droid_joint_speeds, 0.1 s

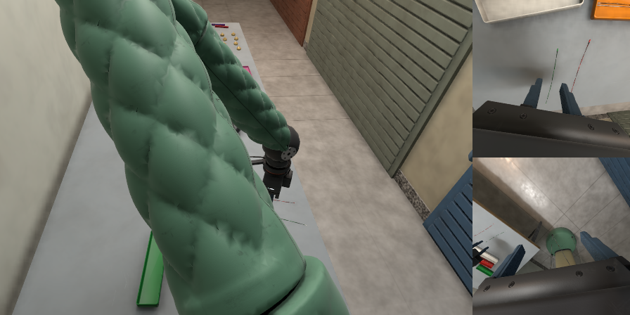R joints 102 28 -83 112 -76 97 -94, 641 31 371, 0 0 -100, 0 -100 0, 110. L joints -33 132 -1 126 101 -38 -35, 567 460 91, 0 0 -100, 98 21 0, 36. Torso joints 699. Camera 34 334 751, 66 29 -69, 45 -89 5

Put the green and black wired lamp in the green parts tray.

[-0.01, 0.01, -0.01, 0.01, -0.01, -0.01, 0.00, 0.00, -0.02, -0.03, 0.04, -0.01, 0.05, -0.02, 0.07, 0.68, 0.010]
